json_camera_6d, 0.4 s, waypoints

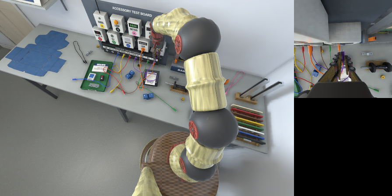R 71 -314 932, 5 27 96, 95 28 -13, 10. Base. Camera 909, 0 -43 -90
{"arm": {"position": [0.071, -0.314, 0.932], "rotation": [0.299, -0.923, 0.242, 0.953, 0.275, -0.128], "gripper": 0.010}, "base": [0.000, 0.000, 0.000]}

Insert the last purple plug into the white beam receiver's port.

{"arm": {"position": [0.073, -0.315, 0.941], "rotation": [0.296, -0.925, 0.238, 0.954, 0.273, -0.124], "gripper": 0.000}, "base": [0.000, 0.000, 0.000]}
